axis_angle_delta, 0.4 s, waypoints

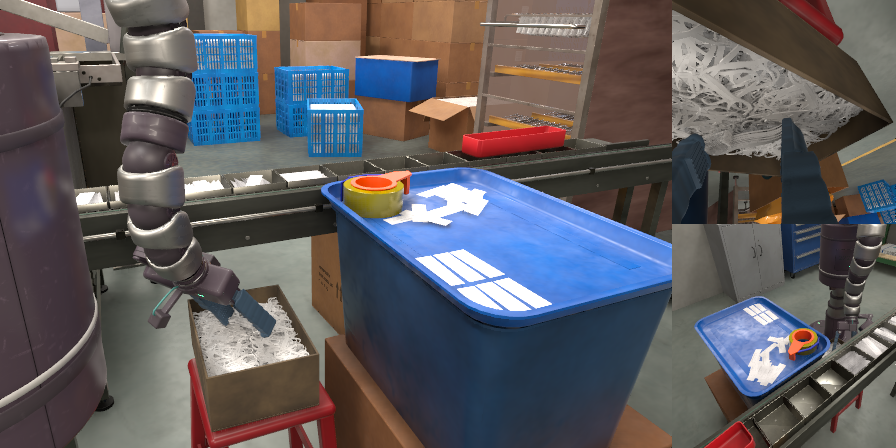R 520 26 504, 59 2 -81, 3 100 5, 80. Camera -233 -494 1056, 86 34 -37, 37 -93 1

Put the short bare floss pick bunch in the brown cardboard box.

position: 0.1 -0.1 -0.3; gripper: 7.6
